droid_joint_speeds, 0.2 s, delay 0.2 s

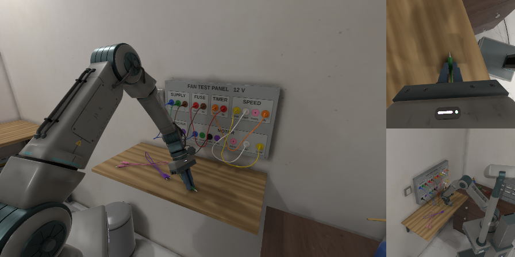R joints -48 42 -9 104 -28 46 129, 484 243 15, 18 -42 -89, -92 -39 0, 9. Torso joints 555. Base. Camera 212 -313 487, 42 84 -34, 90 -44 2

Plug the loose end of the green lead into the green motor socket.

[0.00, -0.03, 0.00, 0.01, 0.00, 0.02, -0.01, 1.00, 0.000, 0.000, 0.000, 0.00]
